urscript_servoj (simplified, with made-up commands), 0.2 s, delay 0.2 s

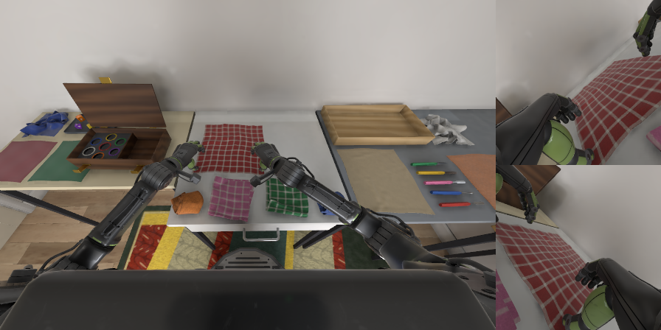R joints 26 29 -52 110 2 -51 42, 499 -41 816, 37 16 -92, 84 37 40, 60, tips 15 8 124, 21 83 125, 4 84 125, -12 84 121, -28 85 110. L joints 7 38 -23 114 14 -44 27, 506 201 817, 40 -10 -91, -88 23 -41, 60, tips 15 -9 124, 21 -83 125, 4 -84 126, -13 -84 122, -27 -84 111. Torso joints 400. Base. Head 0 55. Camera 93 0 1362, 57 0 -82, 0 -100 0
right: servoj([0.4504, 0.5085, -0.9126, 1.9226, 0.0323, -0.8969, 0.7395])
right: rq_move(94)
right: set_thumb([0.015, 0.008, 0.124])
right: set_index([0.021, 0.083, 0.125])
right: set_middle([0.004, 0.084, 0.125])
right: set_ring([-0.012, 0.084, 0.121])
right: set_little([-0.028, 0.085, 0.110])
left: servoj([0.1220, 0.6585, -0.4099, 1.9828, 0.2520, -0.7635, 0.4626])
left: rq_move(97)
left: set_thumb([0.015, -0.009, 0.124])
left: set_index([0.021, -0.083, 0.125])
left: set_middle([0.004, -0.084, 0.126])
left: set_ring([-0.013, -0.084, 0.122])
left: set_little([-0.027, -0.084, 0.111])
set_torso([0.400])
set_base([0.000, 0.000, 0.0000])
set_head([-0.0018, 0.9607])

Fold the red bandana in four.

right: servoj([0.5741, 0.3918, -0.8799, 1.8327, 0.1221, -1.1508, 0.7439])
right: rq_move(143)
right: set_thumb([0.015, 0.018, 0.124])
right: set_index([0.021, 0.074, 0.125])
right: set_middle([0.004, 0.074, 0.125])
right: set_ring([-0.012, 0.075, 0.121])
right: set_little([-0.028, 0.077, 0.109])
left: servoj([0.3266, 0.5873, -0.4545, 1.9077, 0.3124, -1.0428, 0.4685])
left: rq_move(142)
left: set_thumb([0.015, -0.018, 0.124])
left: set_index([0.021, -0.074, 0.125])
left: set_middle([0.004, -0.074, 0.126])
left: set_ring([-0.013, -0.075, 0.122])
left: set_little([-0.028, -0.076, 0.109])
set_base([0.000, 0.000, 0.0002])
set_head([-0.0045, 0.9608])
